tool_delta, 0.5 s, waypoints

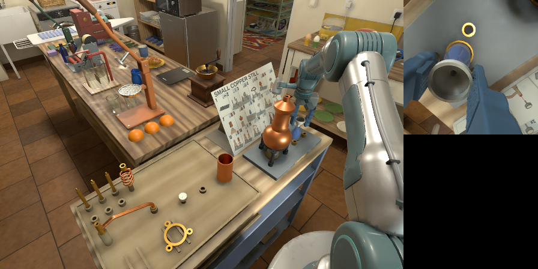R 397 628 797, -1 100 0, -97 -1 26, 39. Base. Camera 738, -2 66 75, 100 3 0

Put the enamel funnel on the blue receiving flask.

R500500518500500500461 B500500500
